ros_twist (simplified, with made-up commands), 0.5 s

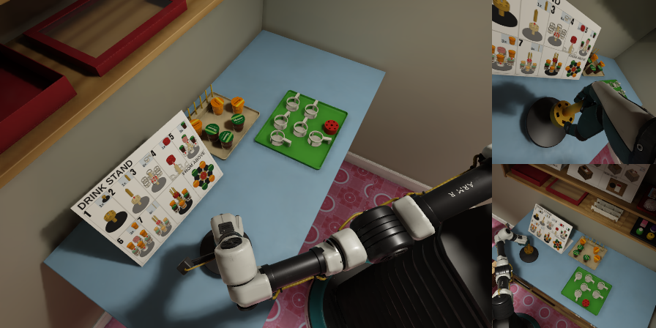R 606 -281 982, 0 -2 -100, 0 -100 2, 29, tips 14 20 124, 13 84 125, 7 44 74, -10 41 65, -22 39 59. Base. Camera 610 -32 1745, -14 -52 -84, -97 26 0

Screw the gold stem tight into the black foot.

twist: {linear: {x: -0.002, y: -0.012, z: -0.001}, angular: {x: 0.00, y: 0.00, z: 1.81}}
gripper: {position: 0.023}
thumb: {thumb_x: 0.002, thumb_y: 0.000, thumb_z: 0.002}
index: {index_x: 0.009, index_y: -0.055, index_z: 0.006}
middle: {middle_x: 0.000, middle_y: 0.000, middle_z: 0.000}
ring: {ring_x: 0.000, ring_y: 0.000, ring_z: 0.000}
little: {little_x: 0.000, little_y: 0.000, little_z: 0.000}
cmd_vel: {linear: {x: 0.000, y: -0.001}, angular: {z: -0.001}}
